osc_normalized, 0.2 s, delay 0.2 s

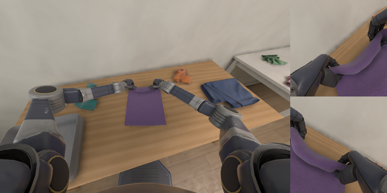R 674 -83 825, 23 17 -96, 96 12 26, 6, tips 16 41 122, 21 61 124, 4 62 124, -13 59 122, -27 61 109. L 670 108 824, 22 -18 -96, -96 14 -25, 0, tips 16 -44 120, 21 -59 124, 4 -59 124, -12 -58 122, -28 -60 109. Base. Head 0 52. Camera 110 0 1426, 62 0 -79, 0 -100 0

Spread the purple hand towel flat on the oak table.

[0.001, 0.001, 0.005, 0.016, -0.104, -0.012, 1.00, -0.006, -0.030, 0.011, 0.001, 0.015, 0.004, -0.001, 0.006, 0.008, 0.000, 0.000, 0.000, 0.000, 0.000, 0.000, 0.000, -0.001, 0.010, -0.024, -0.105, 0.013, 0.96, -0.003, 0.029, 0.011, 0.001, -0.009, 0.001, 0.000, -0.007, 0.002, 0.000, 0.008, 0.000, 0.000, 0.000, 0.000, 0.000, 0.000, 0.000, 0.000, 0.000]
